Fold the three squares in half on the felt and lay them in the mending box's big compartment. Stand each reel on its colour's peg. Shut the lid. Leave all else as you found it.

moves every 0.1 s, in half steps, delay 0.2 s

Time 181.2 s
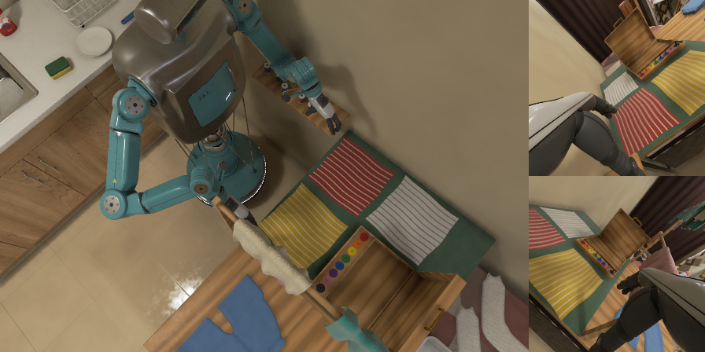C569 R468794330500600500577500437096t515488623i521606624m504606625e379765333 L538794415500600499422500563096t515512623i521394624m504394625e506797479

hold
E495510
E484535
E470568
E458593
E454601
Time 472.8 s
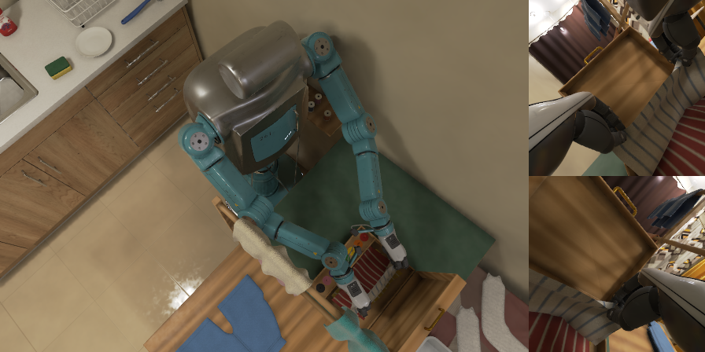C569 R565824261517593469544464418000t515542622i521555624m505555624e481789331 L596825294523591465450542575000t515457622i520443624m504445624e569785403

hold
R505486497496496499500 L505486497497504497500
R510474495493494496500 L511474494495506496500
R511472494491494495500 L514472491494506498500
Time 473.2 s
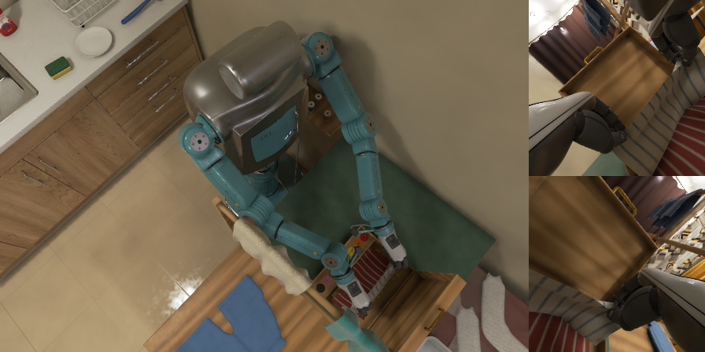C569 R566822261518593467545462419000t515542622i521555624m505555624e481789331 L597823294524590463452544576000t515457622i520443624m504445624e569785403

R512480489491494495500 L515478489493506496500
R516488485491496495500 L517486486493504496500
R519494482491498495500 L520494483493502496500
R521496481492500493500 L523496480491502495500
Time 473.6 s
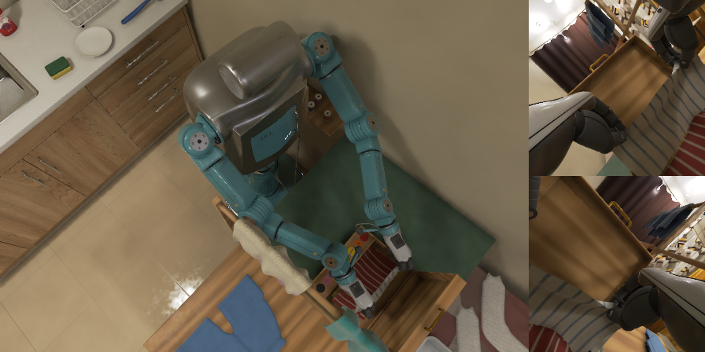C569 R569818258523590462547456424000t515542622i521555624m505555624e482787330 L600818291525587458455549575000t515457622i520443624m504445624e571782402

R523496480491500492500 L524496478492500493500
R520500483490500494500e522468496 L521498481491498495500
R516502488491500495500e518470494 L516500485491500495500
R509510489493500496500 L513510488
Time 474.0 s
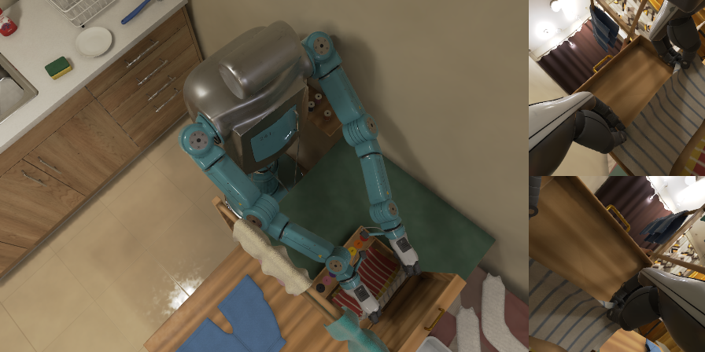C569 R573818254527586457545449426000t515542622i521555624m505555624e487781330 L605818287528584454457554572000t515457622i520443624m504445624e567779397

R504518495495500496500 L509518492
R501514498 L503514497
hold
R502500501
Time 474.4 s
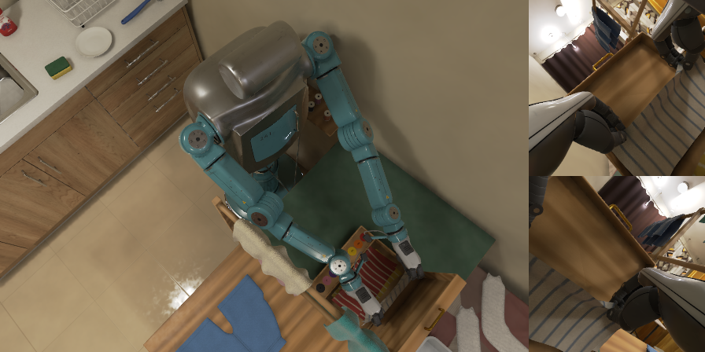C569 R574820253529584454543445428000t515542622i521555624m505555624e490777330 L606821285528583452458556572000t515457622i520443624m504445624e563775392

hold
hold
hold
hold
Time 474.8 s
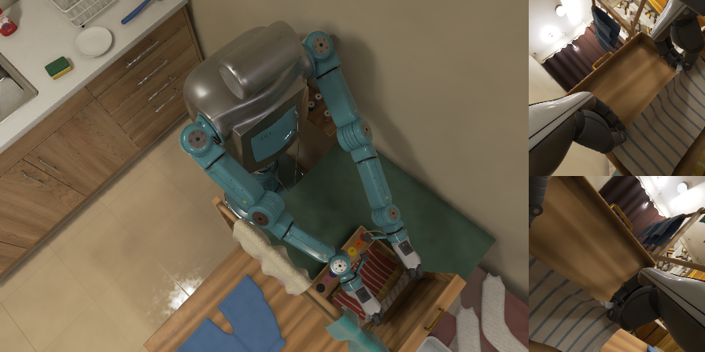C569 R575821253529584454543445428000t515542622i521555624m505555624e490777330 L607821285528583452458556571000t515457622i520443624m504445624e562775392

hold
R495510503502504501500 L493510505502496501500e508508507
R489518509503506503500 L488520511503492503500e511516515
R488518511505504504500 L485522514506494502500e514518517
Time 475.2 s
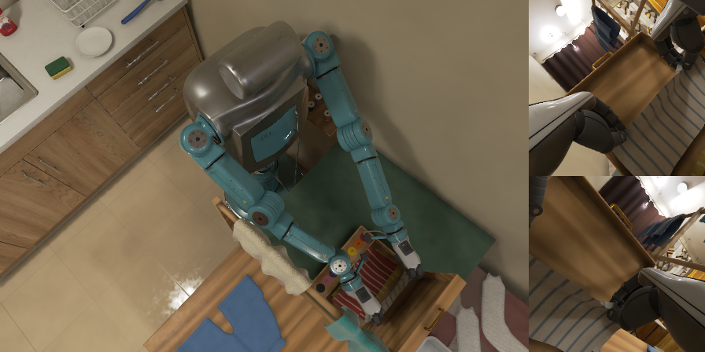C569 R574821253528584454543446428000t515542622i521555624m505555624e490778330 L606821286529583452457556571000t515457622i520443624m504445624e563775393

R488516511506502505500e481514491 L485518514506498502500e516516519
R485516514509502505500e477516490 L484514512505500504500e517514520
R484512512509500505500e478520494 L485512514505500504500e516510519
R491506508e486514498 L489508509e511506512
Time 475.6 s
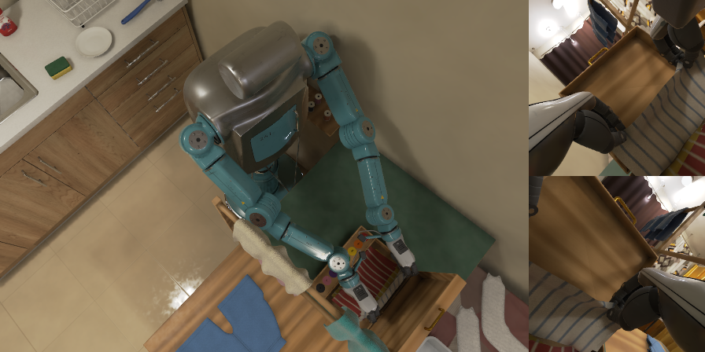C569 R571825256524587457543451424000t515542622i521555624m505555624e486782330 L603825289528585456454552572000t515457622i520443624m504445624e566779397

R496502502 Le505502504
R500502500 L500500500502500501500
hold
hold
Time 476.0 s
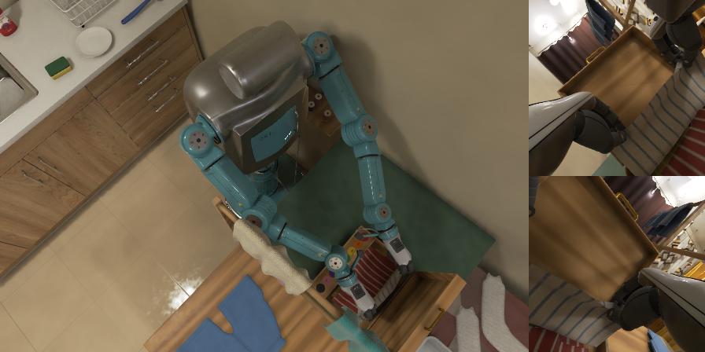C569 R570826257523588459544453423000t515542622i521555624m505555624e484784329 L601826290527587458453550573000t515457622i520443624m504445624e568780398

hold
hold
Re503504508
hold
Re508508515
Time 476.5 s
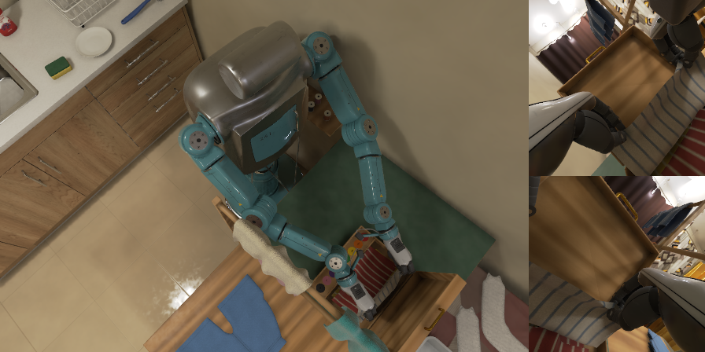C569 R570826257523588459544453423000t515542622i521555624m505555624e485784330 L602826290527587458453550573000t515457622i520443624m504445624e568779398

hold
hold
hold
R489506506506500502500 L491506508506500502500
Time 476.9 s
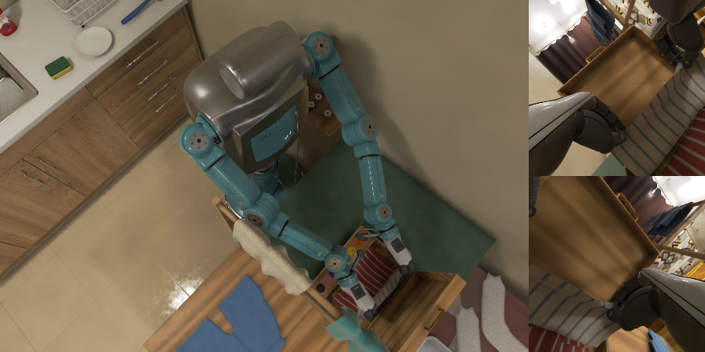C569 R570826257523588459544453423000t515542622i521555624m505555624e486785332 L602826290527587458453550573000t515457622i520443624m504445624e568779398

R481512516512500508500 L483514517510500506500
R477516520513500509500e476520495 L476516522512500508500
R478516523515500507500 L476516522512502508500
R476518522515500507500 L476518522513502509500
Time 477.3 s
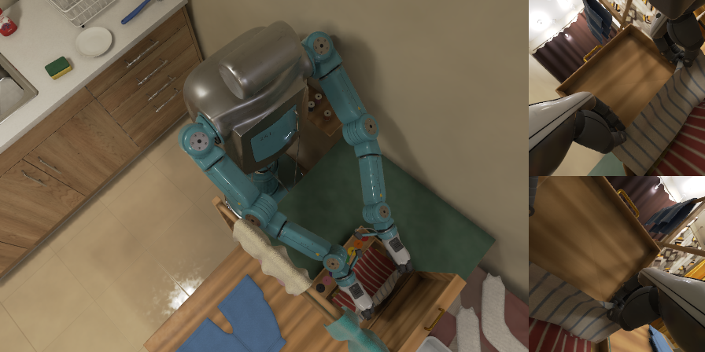C569 R567828260520592465545460420000t515542622i521555624m505555624e482788331 L598829293524590463451544575000t515457622i520443624m504445624e570781401

R477518520515500507500 L476520522513500509500
R477520520513500509500 L476522522513500509500
R479520519513500509500 L479522519513500509500
R487514512509500505500 L488514511
